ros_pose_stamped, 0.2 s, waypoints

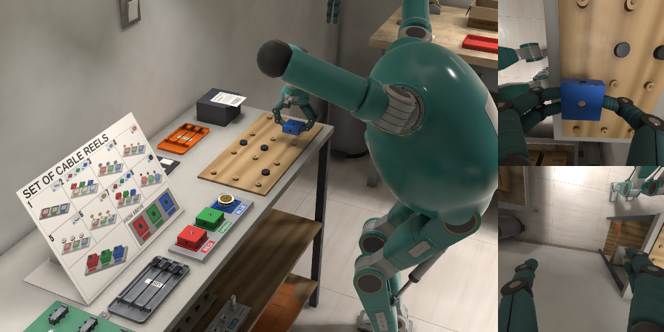R 334 -508 275, 0 0 -100, 0 100 0, 126, tips 0 -75 146, 12 74 147, -12 74 147. L 376 0 67, 0 -1 -100, 98 -21 0, 49, tips 0 35 133, 12 -32 131, -12 -32 131. Base. Camera 58 1808 1058, 21 -82 -53, -97 -25 0
right_pose: {position: {x: 0.3344, y: -0.5083, z: 0.2747}, orientation: {x: 0.000, y: 1.000, z: 0.000, w: 0.000}}
right_gripper: {position: 0.1261}
right_thumb: {thumb_x: 0.0000, thumb_y: -0.0749, thumb_z: 0.1456}
right_index: {index_x: 0.0115, index_y: 0.0736, index_z: 0.1467}
right_middle: {middle_x: -0.0115, middle_y: 0.0736, middle_z: 0.1467}
left_pose: {position: {x: 0.3762, y: 0.0003, z: 0.0673}, orientation: {x: 0.776, y: 0.630, z: -0.003, w: 0.003}}
left_gripper: {position: 0.0494}
left_thumb: {thumb_x: 0.0000, thumb_y: 0.0347, thumb_z: 0.1333}
left_index: {index_x: 0.0115, index_y: -0.0318, index_z: 0.1309}
left_middle: {middle_x: -0.0115, middle_y: -0.0318, middle_z: 0.1309}
base: {forward: 0.0000, left: 0.0000, turn_left: 0.000}

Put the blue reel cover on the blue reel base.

right_pose: {position: {x: 0.3344, y: -0.5084, z: 0.2748}, orientation: {x: 0.000, y: 1.000, z: 0.000, w: 0.000}}
left_pose: {position: {x: 0.4049, y: 0.0962, z: 0.0682}, orientation: {x: 0.778, y: 0.628, z: -0.005, w: -0.004}}
left_gripper: {position: 0.0345}
left_thumb: {thumb_x: 0.0000, thumb_y: 0.0278, thumb_z: 0.1317}
left_index: {index_x: 0.0115, index_y: -0.0273, index_z: 0.1295}
left_middle: {middle_x: -0.0115, middle_y: -0.0263, middle_z: 0.1294}
base: {forward: 0.0001, left: -0.0004, turn_left: 0.000}
